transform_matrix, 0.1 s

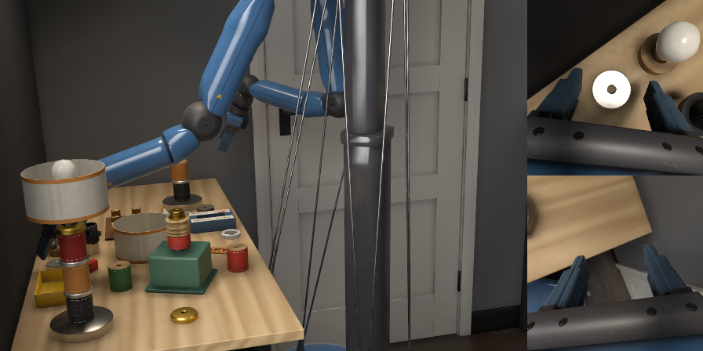R 445 -267 163, 49 -7 -87, 36 -89 28, 68. L 559 480 49, 55 -11 -83, -20 -98 0, 78. Base. Camera -573 1772 659, 38 -89 -26, -92 -38 -4
right matrix: 0.790 0.364 0.494 0.445 0.454 -0.888 -0.071 -0.267 0.413 0.280 -0.867 0.163; gripper: 0.068
left matrix: 0.813 -0.199 0.547 0.559 -0.164 -0.980 -0.113 0.480 0.558 0.003 -0.830 0.049; gripper: 0.078
base: 0.000 0.000 0.000

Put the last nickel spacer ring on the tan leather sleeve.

left matrix: 0.813 -0.199 0.547 0.564 -0.164 -0.980 -0.112 0.479 0.558 0.002 -0.830 0.028
